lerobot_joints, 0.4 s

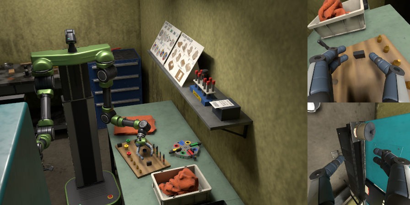R joints 10 43 73 0 -113 -5, 777 -342 228, 67 -7 -74, 74 -7 67, 70, tips 0 -44 146, 12 43 147, -12 43 147. L joints 39 -10 107 54 -89 14, 517 364 81, 88 4 -48, -13 -94 -33, 52, tips 0 34 145, 12 -38 147, -12 -33 146. Torso joints 657. Base. Camera 2133 -184 1386, -83 31 -46, 36 93 -1
{"right_j1.pos": 10.5, "right_j2.pos": 42.5, "right_j3.pos": 73.0, "right_j4.pos": -0.2, "right_j5.pos": -112.9, "right_j6.pos": -5.0, "right_grip.pos": 55, "right_thumb_x.pos": 0.0, "right_thumb_y.pos": -44.0, "right_thumb_z.pos": 145.8, "right_index_x.pos": 11.5, "right_index_y.pos": 42.9, "right_index_z.pos": 146.6, "right_middle_x.pos": -11.5, "right_middle_y.pos": 42.9, "right_middle_z.pos": 146.6, "left_j1.pos": 38.8, "left_j2.pos": -9.6, "left_j3.pos": 107.4, "left_j4.pos": 54.1, "left_j5.pos": -88.8, "left_j6.pos": 14.4, "left_grip.pos": 42, "left_thumb_x.pos": 0.0, "left_thumb_y.pos": 33.9, "left_thumb_z.pos": 145.2, "left_index_x.pos": 11.5, "left_index_y.pos": -38.4, "left_index_z.pos": 146.6, "left_middle_x.pos": -11.5, "left_middle_y.pos": -33.0, "left_middle_z.pos": 146.3, "t1.pos": 657.5, "forward.pos": 0.0, "left.pos": 0.0, "turn_left.pos": 0.0}

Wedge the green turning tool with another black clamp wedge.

{"right_j1.pos": 10.5, "right_j2.pos": 42.5, "right_j3.pos": 73.0, "right_j4.pos": -0.2, "right_j5.pos": -112.9, "right_j6.pos": -5.0, "right_grip.pos": 56, "right_thumb_x.pos": 0.0, "right_thumb_y.pos": -45.0, "right_thumb_z.pos": 145.8, "right_index_x.pos": 11.5, "right_index_y.pos": 43.5, "right_index_z.pos": 146.7, "right_middle_x.pos": -11.5, "right_middle_y.pos": 43.5, "right_middle_z.pos": 146.7, "left_j1.pos": 38.4, "left_j2.pos": -9.0, "left_j3.pos": 107.6, "left_j4.pos": 55.0, "left_j5.pos": -89.1, "left_j6.pos": 20.8, "left_grip.pos": 21, "left_thumb_x.pos": 0.0, "left_thumb_y.pos": 21.0, "left_thumb_z.pos": 145.2, "left_index_x.pos": 11.5, "left_index_y.pos": -23.1, "left_index_z.pos": 146.7, "left_middle_x.pos": -11.5, "left_middle_y.pos": -21.0, "left_middle_z.pos": 146.3, "t1.pos": 657.5, "forward.pos": -0.1, "left.pos": 0.1, "turn_left.pos": 0.0}
